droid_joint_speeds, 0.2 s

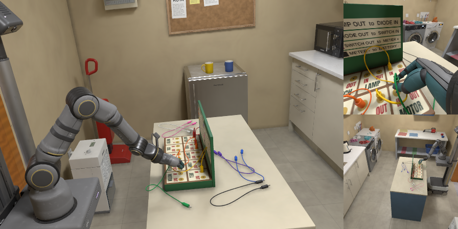R joints -16 32 19 118 56 -33 20, 515 240 86, 39 57 -72, 76 -64 -9, 3, tips 11 26 105, 13 47 106, 5 38 53. Torso joints 543. Base. Camera 515 -844 756, -1 93 -37, 100 -2 -9

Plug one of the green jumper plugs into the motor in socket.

[0.01, -0.02, 0.00, 0.01, -0.01, 0.01, 0.00, 1.00, 0.000, 0.000, 0.000, 0.000, 0.000, 0.000, 0.000, 0.000, 0.000, 0.000, 0.000, 0.000, 0.00]
